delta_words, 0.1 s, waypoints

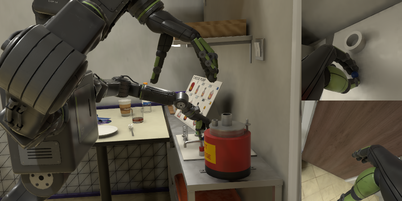R 61 76 625, 0 100 0, 100 0 -6, 96, tips 15 -12 123, 21 106 124, 4 106 125, -13 107 122, -28 104 102. L 228 475 1410, 0 100 1, -90 1 -43, 12, tips 15 -33 125, 24 -60 126, 6 -60 126, -10 -40 66, -22 -39 59. Base. Camera 501, -1 19 98, 100 6 0

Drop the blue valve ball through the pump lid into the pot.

R tipaway 0 L right 0 tipleft 1 close 12t501487495i499505498m500506497r500500497l501500498 B500500500
